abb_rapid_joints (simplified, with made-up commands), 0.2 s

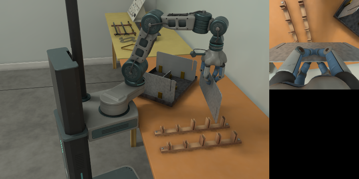R joints -26 72 12 83 3 85 -68, 471 -201 256, 0 -1 -100, 94 33 0, 2, tips 0 -10 157, 10 0 156, 0 11 156, -11 0 156. Torso joints 590. Base. Camera -308 -1031 850, 36 78 -51, 91 -42 1
MoveAbsJ [-26.3,71.9,11.8,82.5,3.1,85.2,-68.2], v10, fine, tool0;
g_MoveTo 1.9;
Set_thumb [0.0,-10.0,156.5];
Set_index [10.3,0.0,156.3];
Set_middle [0.0,10.8,156.3];
Set_ring [-10.9,0.0,156.2];
Set_torso [590.1];
Set_base [0.0,0.0,0.0];

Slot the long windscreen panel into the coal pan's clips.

MoveAbsJ [-33.0,73.3,10.1,81.2,-0.3,88.3,-53.9], v300, fine, tool0;
g_MoveTo 0.0;
Set_thumb [0.0,18.0,136.5];
Set_index [-28.5,0.0,122.5];
Set_middle [0.0,-27.9,123.4];
Set_ring [27.8,0.0,123.4];
